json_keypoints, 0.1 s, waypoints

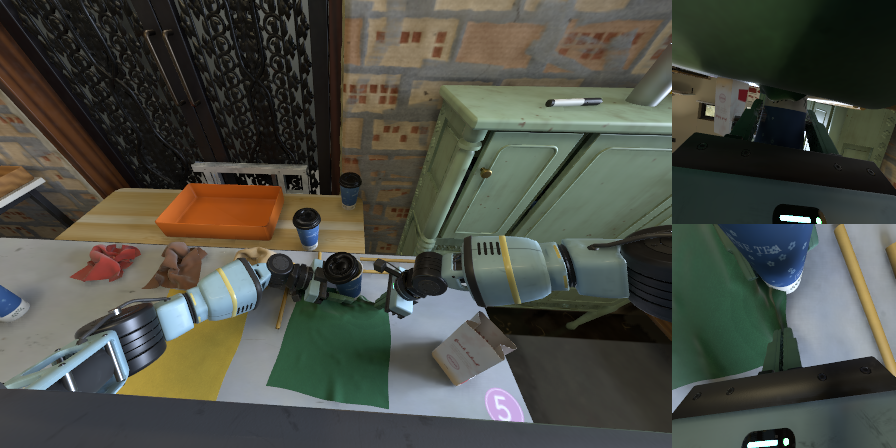R 454 -103 24, 9 38 -92, 98 -21 1, 2. L 487 -15 40, -1 -93 -36, 100 -1 0, 58. Base. Head 3 45. Camera 161 5 629, 71 4 -71, 5 -100 0
{"right": {"points": [443.0, -148.7, 135.0, 443.1, -100.9, 24.4, 464.5, -105.6, 24.5]}, "left": {"points": [488.1, 96.4, 83.1, 525.8, -15.9, 39.9, 448.2, -15.1, 39.6]}, "base": [0.0, 0.0, 0.000], "head": [0.054, 0.786]}

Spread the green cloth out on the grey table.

{"right": {"points": [440.3, -159.0, 133.8, 440.7, -113.3, 22.4, 460.2, -117.6, 22.5]}, "left": {"points": [488.3, 100.8, 79.3, 525.0, -11.0, 36.0, 452.0, -10.9, 35.5]}, "base": [-0.3, 0.0, 0.000], "head": [0.059, 0.786]}
